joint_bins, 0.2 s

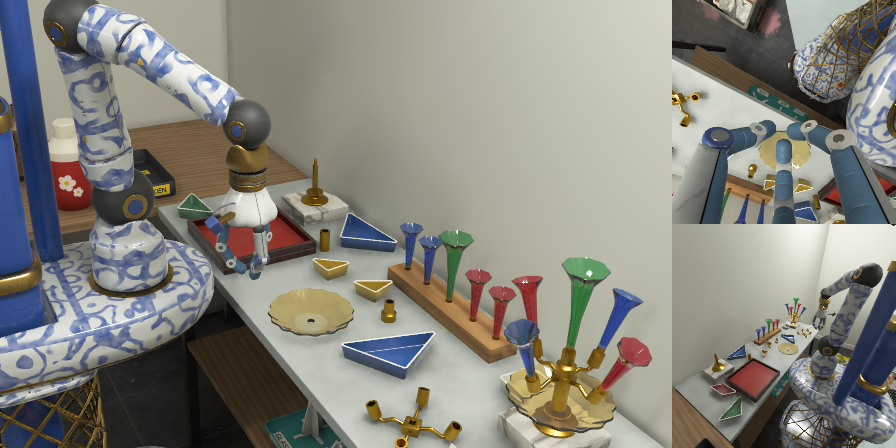R joints -7 -13 -64 125 -14 62 -140, 183 -267 233, 0 0 -100, 0 100 0, 13, tips 0 -18 146, 11 6 145, -11 6 145. Torso joints 491. Base. Camera -284 -1325 893, 46 77 -45, 87 -50 3

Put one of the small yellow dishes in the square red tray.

126 130 125 127 130 127 125 37 128 126 129 131 130 130 125 130 130 128 128 128 128
